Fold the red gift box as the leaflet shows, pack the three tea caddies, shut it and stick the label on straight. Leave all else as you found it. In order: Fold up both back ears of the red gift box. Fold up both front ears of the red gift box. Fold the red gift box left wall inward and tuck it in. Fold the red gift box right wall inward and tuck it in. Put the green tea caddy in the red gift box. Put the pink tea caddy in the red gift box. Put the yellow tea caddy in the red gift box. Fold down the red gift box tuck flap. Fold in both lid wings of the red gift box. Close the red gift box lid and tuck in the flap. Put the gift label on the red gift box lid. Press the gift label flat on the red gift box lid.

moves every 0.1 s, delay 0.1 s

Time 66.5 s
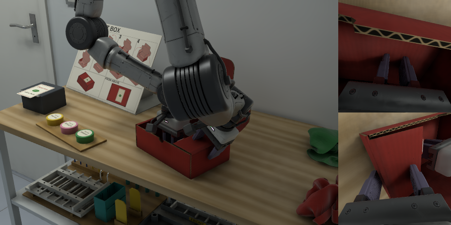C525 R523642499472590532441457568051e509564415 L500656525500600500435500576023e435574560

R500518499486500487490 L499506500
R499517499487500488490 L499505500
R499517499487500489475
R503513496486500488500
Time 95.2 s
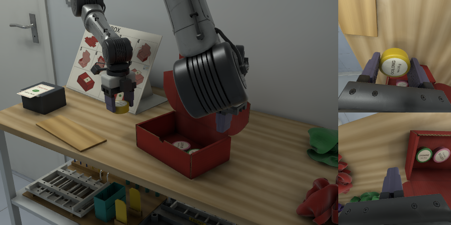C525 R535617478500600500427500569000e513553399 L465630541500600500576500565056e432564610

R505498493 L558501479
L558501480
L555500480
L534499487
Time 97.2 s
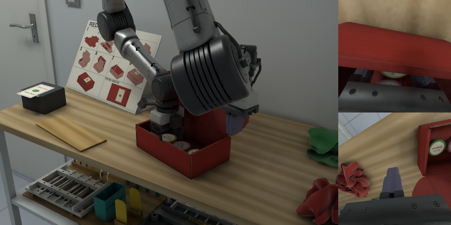C525 R537616474500600500434500575000e513553398 L496654529500600500576500565072e453574591

R507476519509502515500 L500457500499495500460
R510469523511503518500 L501461500497486500500
R510468523511503519500 L500475500496476501460
R508468523511502519500 L498481498495471501460
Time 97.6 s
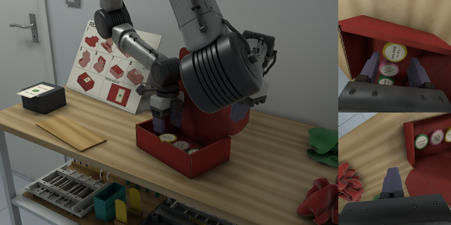C525 R540608481482598511438480576000e518552400 L496640529500600498569501572055e449573594

R509468524511502519500 L497483499495471500460
R509468523511503519500 L494485501496471500463
R509468523510503519500 L491487502495471500500
R509468523509502517500 L487491502495471500500
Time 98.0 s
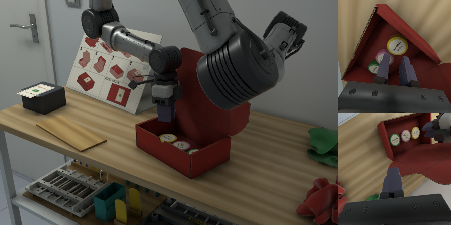C525 R545592492454584530453449572000e526554408 L494632529502599490527509596014e435572591

R509468525508502513500 L484495504495471500500
R504471528505501507500 L483498504495471500500e467491494
R496477533 L483500504495471500500e468490493
R486487537 L484501504496471500500
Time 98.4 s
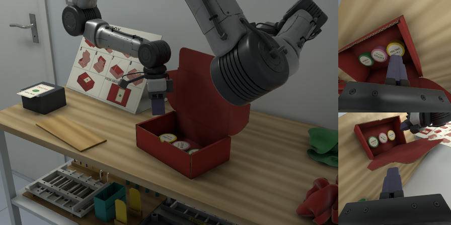C525 R547579503443572538463435567000e532556418 L488630531507599484484517597000e421569589

R477495537 L483502503495471500500
R473499536 L483502503495471500500
R475500534 L485502505496473500500
R485500521 L491501503497484500500
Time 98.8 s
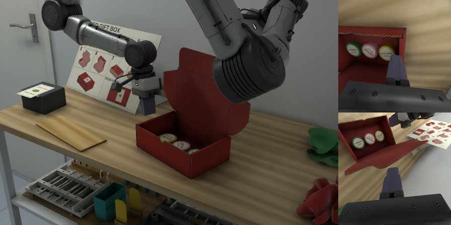C525 R539576517443573538463435567000e533560427 L481631532513597482448522583000e409565584

R495500507 L497501500499495500500
hold
L500500499
R499501501 L499501500
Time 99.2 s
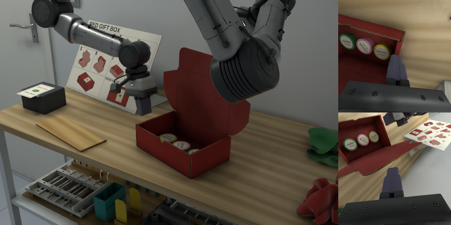C525 R536576523443573538463435567000e532562432 L479631533516597482437524574000e405562581

R496509504 L500510500500500500500
R491516504 L501518499
R484513495 L501517499
R480507485 L500511500
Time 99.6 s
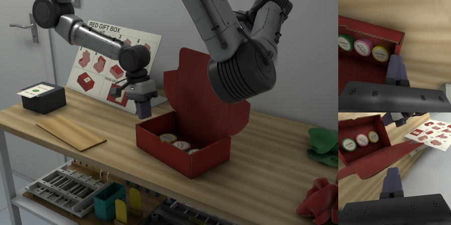C525 R533581524443572538463435567000e529564431 L479636533516597482437524574000e406563580

R480505480502500498500
R480508481505500495500
R479515480507500491500 L500504500
R479523480508500490500
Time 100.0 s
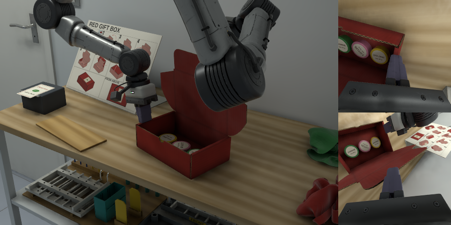C525 R525582518445573542461434564000e523563423 L479637533516597481437524573000e406563581

R483532483508500489500
R488537488508500489500
R494534493509500489500
R498532497509501488500
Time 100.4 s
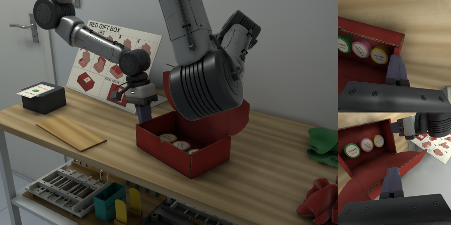C525 R517594511457574552450433554000e509561409 L479637533516597481437524573000e406564580

R503528501510501487500
R507523504512500486500
R509520507512500486500
R510517507512500486500
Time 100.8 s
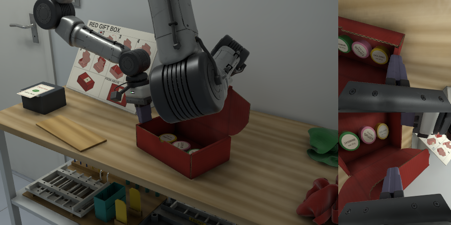C525 R518605512472571564437436543000e503561406 L479637533516597481437524573000e406563580

R510514508512500486500
R508511505510501487500
R494505491502501497500
R480499476494500507500 L498502503
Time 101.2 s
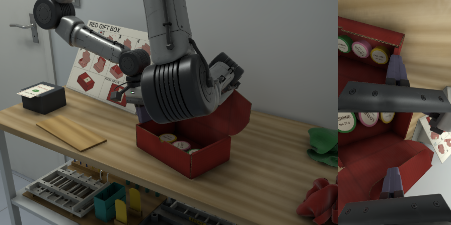C525 R521610514484565575426442534000e500561406 L479637533516597481437524573000e406563580

R476495464489500512500 L491493516498503499500e494492525
R481495459488500513500 L483482531496506497500e487481547
R500497460489498508500 L480474539495507496500
R521498460490496503500e519478481 L483473537494508497500
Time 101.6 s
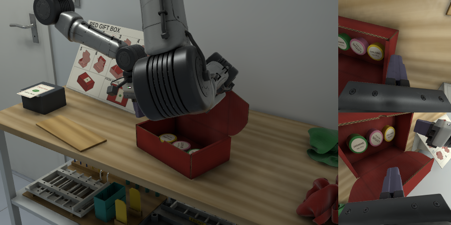C525 R512609499473571565435437542000e500552393 L474632542517596477442529576000e402556597

R533499460491495501500 L497474537494508497500
R535500462491495501500 L511476539495507496500
R536500464491495500500 L525479536495507496500
R538501470491494500500 L533482533494508496500
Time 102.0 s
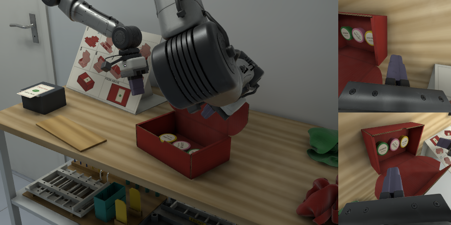C525 R523608483468578554434441546000e507544388 L474622556519593468451537579000e403548614

R540504490492494500500 L537483531494508496500
R541506512492495500500 L534484530495507497500
R538508527491495500500 L521490519497504498500
R536508532491495500500
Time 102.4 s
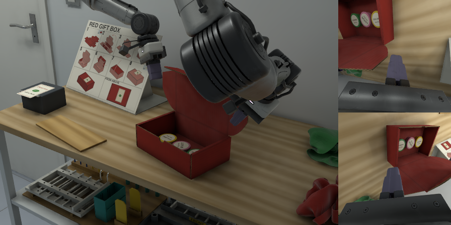C525 R543610479464584540430447548000e521547397 L490614571519589458463546580000e418542632

R534508532491495500500 L499500499
R532507531492495500500 L500500500
R521504520495497500500
R507502506
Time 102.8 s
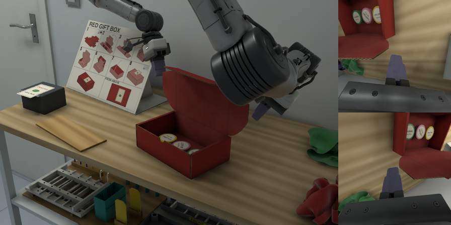C525 R557613493461588526426453548000e533554414 L491613571520588457463547580000e418542632

hold
hold
hold
hold
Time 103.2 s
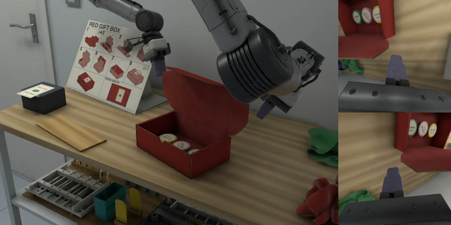C525 R558614493460588526426453548000e533554414 L491614571520588457463547580000e418542632

R493500504 L502501493
R487500508 L505500487
R487500507 L505500487
R491500504 L502500490
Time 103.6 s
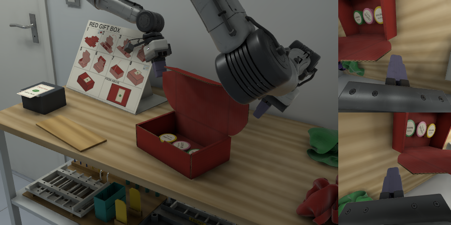C525 R555614495460588525426453548000e532555415 L492614568520588457463547580000e418545630

R488500498 L496500489
R483501491500499500500 L489501485
R480503486500498500500 L484503481500502500500
R477505486500496500500 L484505478500504500500
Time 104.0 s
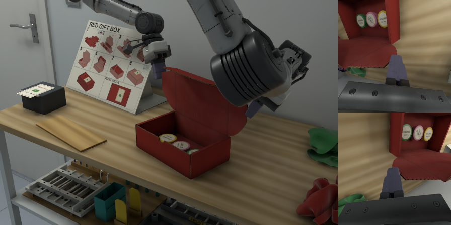C525 R549614493461588525426453548000e528554411 L489614562519588457463547580000e416547626

R474506489500493500500 L487506475500506500500
R471507493500493501500 L491506471499507500500
R468507499500499501500 L496507469499500500500
R468507503501507500500 L501507469500492500500
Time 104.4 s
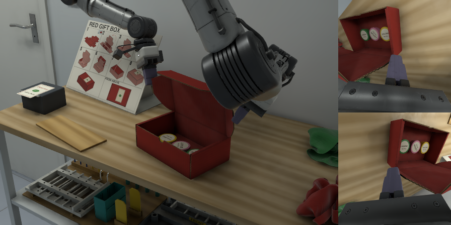C525 R538616489459588522422453542000e523554407 L483616552516588456470547583000e414552618

R474504507501514500500 L504503474500486500500
R482499511500519500500 L509499482500482500500
R487497514500520500500 L512496487500480500500
R491497511500518500500 L510496490500481500500
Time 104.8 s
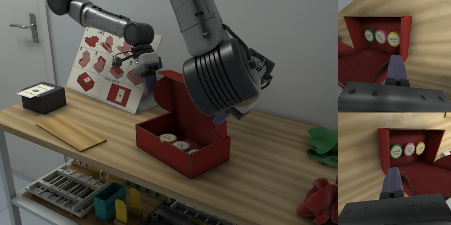C525 R528617493465588531433453558000e515556404 L486617542525588460452547574000e407558602

R505496501500511500500 L503495504500488499500
R521494493 L495495521
R530494489 L491495531
R531495490500500500500 L492495532
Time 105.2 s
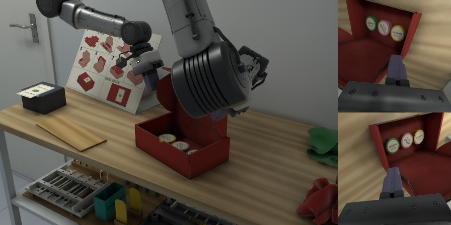C525 R532615492469588535442453567000e516555402 L486615546531588465442547567000e403554604

R532497499 L503497532e507487532
R531499512 L516499530
R519500525 L528500516
R500500531 L530500497
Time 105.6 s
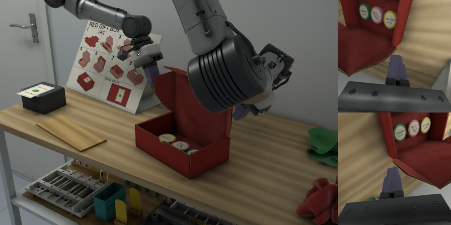C525 R544613492469588535442453567000e521555406 L488614558531588465442547567000e406550614

R487500525 L523500484
R483500517 L515500481
R483501512500502500500 L511501482500498500500
R486501512500504500500 L511500485500497500500
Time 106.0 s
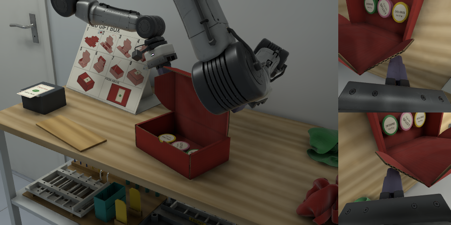C525 R541613504469589535442454567000e521560414 L498614553531588464442547567000e414559607

R492500509 L508500492500497500500
R497500505
hold
L502500498
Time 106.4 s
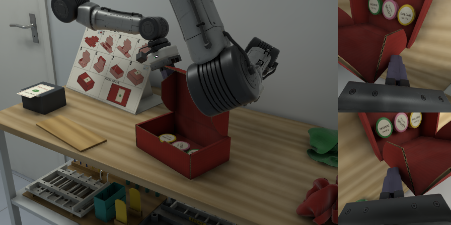C525 R539613506471589535444454569000e520561415 L500614550531589466439546565000e414561604

R497501502 L501500497
R494502499 L499502495502500501500
R490504496 L495503491504500503500
R485506491501500501500 L490505487504500505500
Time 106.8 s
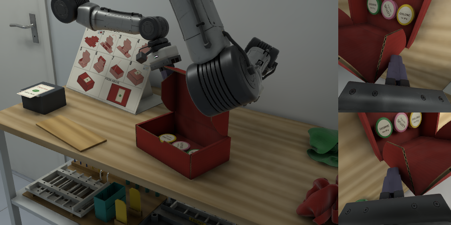C525 R538614505471589536444454569000e519561414 L499614549529591469439542567000e414562602

R481508488 L487507483504500505500
R480510487 L485509482504501505500
R479512487 L485511481504501505500
R480514488500500501500 L486514482504500505500
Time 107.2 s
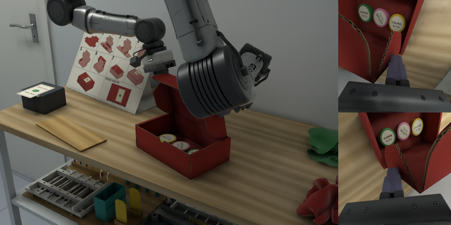C525 R532616500471589536444454569000e515559409 L493616545523594475436534569000e412563597

R480516489 L487516483504500505500
R482518490 L489518484504500504500
R484520492 L490519486503500504500e503504487
R486522494 L492521488503500505500
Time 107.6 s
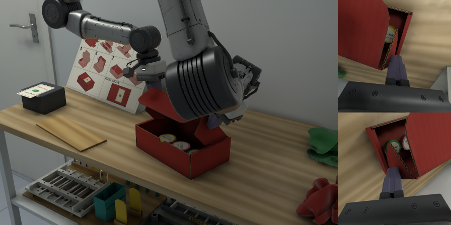C525 R526622494472589536444454569000e510558405 L487622539517597483434524571000e410564589

R489521496 L494520491503500504500
R494514495 L495513497502500502500
R500506494 L496504502
L496500504
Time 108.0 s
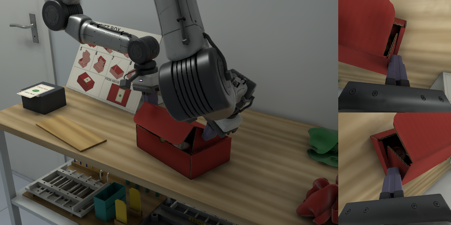C525 R523629491471588537445453569000e508558404 L484629537512598487433517572000e411565586

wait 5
L500501501
hold
L500502501
hold
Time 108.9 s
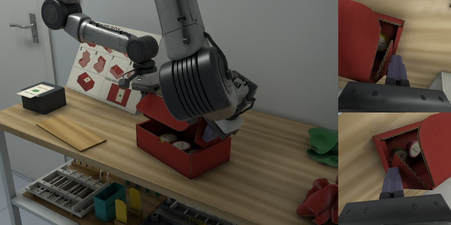C525 R524629491471588536445453569000e508558404 L483629538512598487433518572000e411565587

L500501501
hold
R503492496500497500540
R507476489500492499540
R508467488500485497540
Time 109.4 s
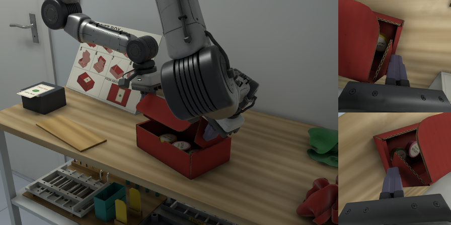C525 R525625489469589535441454566003e510556401 L483629538512598487433517572000e411565587

R501469493500477496540
R496474499500471496540
R495475501499469496540
R494477502499470495540
